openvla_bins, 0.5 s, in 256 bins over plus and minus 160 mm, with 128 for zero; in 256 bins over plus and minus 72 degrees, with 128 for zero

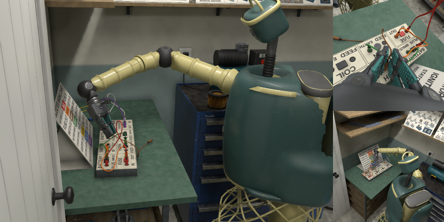R -258 97 1566, 50 86 -11, -64 27 -72, 11. Base. Camera 813, 4 -92 -38

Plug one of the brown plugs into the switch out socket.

126 136 130 126 128 126 16 128 128 128
